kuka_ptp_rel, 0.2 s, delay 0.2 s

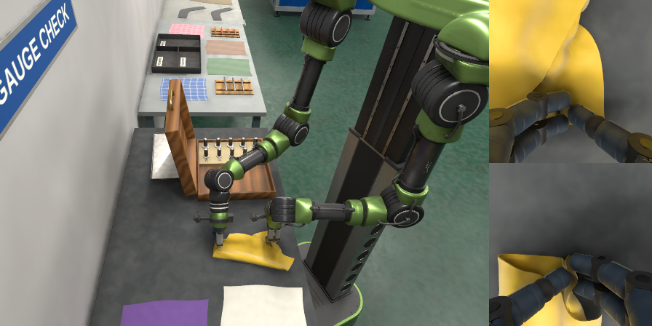R joints -15 5 83 35 -66 117, 499 -48 16, 0 0 -100, -35 -94 0, 0, tips 0 -7 142, 12 8 145, -12 8 145. L joints -28 -12 100 40 -84 94, 323 12 18, 0 -1 -100, -35 -94 1, 0, tips 0 6 142, 12 -8 144, -12 -8 144. Torso joints 781. Base. Camera 813 597 1015, -39 -64 -66, -89 46 7

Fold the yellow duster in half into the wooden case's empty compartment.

R: GRIP(2.7)
L: PTP_REL {A1 -0.85, A2 -0.06, A3 0.48, A4 -0.77, A5 0.16, A6 0.95}
L: GRIP(41.8)
